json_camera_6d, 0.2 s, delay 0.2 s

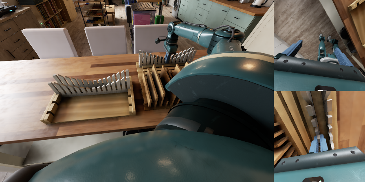R 207 -211 747, 0 66 76, -12 -75 65, 8. L -376 153 98, 0 66 75, 70 -54 47, 110. Base. Head -46 49. Camera 469, 0 -66 -75
{"right": {"position": [0.207, -0.211, 0.747], "rotation": [-0.993, 0.090, -0.078, -0.119, -0.750, 0.651], "gripper": 0.008}, "left": {"position": [-0.376, 0.153, 0.098], "rotation": [-0.715, -0.526, 0.461, 0.699, -0.541, 0.468], "gripper": 0.110}, "base": [0.000, 0.000, 0.000], "head": [-0.798, 0.851]}

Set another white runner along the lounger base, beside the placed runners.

{"right": {"position": [0.207, -0.214, 0.743], "rotation": [-0.993, 0.091, -0.078, -0.120, -0.750, 0.651], "gripper": 0.000}, "left": {"position": [-0.376, 0.153, 0.098], "rotation": [-0.715, -0.526, 0.461, 0.699, -0.541, 0.468], "gripper": 0.110}, "base": [0.000, 0.000, 0.000], "head": [-0.797, 0.851]}
